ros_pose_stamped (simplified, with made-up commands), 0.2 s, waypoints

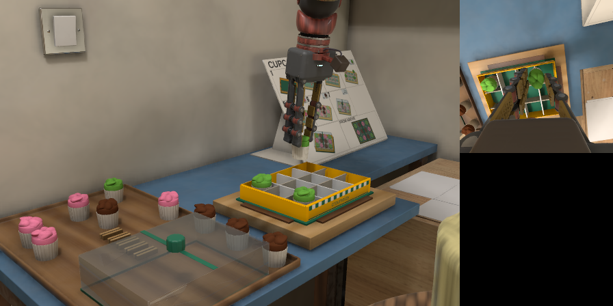R 359 -769 139, 10 -5 -99, -54 -84 -1, 32. Camera 125 243 393, 35 -89 -28, -93 -36 0
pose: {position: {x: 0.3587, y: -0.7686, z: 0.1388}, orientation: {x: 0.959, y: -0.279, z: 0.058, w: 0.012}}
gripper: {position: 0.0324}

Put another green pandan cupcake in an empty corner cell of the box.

pose: {position: {x: 0.3420, y: -0.7827, z: 0.1383}, orientation: {x: 0.958, y: -0.279, z: 0.057, w: 0.015}}
gripper: {position: 0.0295}
